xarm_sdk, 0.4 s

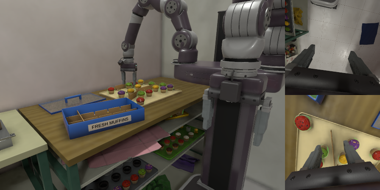R 129 -533 125, 1 1 -100, 46 -89 0, 60. L 466 174 173, 0 0 -100, 0 100 0, 94. Base. Camera 849 275 358, -69 -66 -28, -69 72 -2
right.set_servo_cartesian([128.7, -532.5, 124.9, 179.9, -0.8, 27.6])
right.set_gripper_position(545)
left.set_servo_cartesian([465.9, 174.5, 172.6, 179.9, -0.1, 180.0])
left.set_gripper_position(850)
base.move(0.0, 0.0, 0.0)

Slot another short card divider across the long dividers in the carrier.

right.set_servo_cartesian([85.9, -544.7, 127.5, 180.4, -0.3, 22.1])
left.set_servo_cartesian([466.0, 174.6, 172.5, 179.9, -0.1, 180.0])
base.move(0.0, 0.1, 0.0)
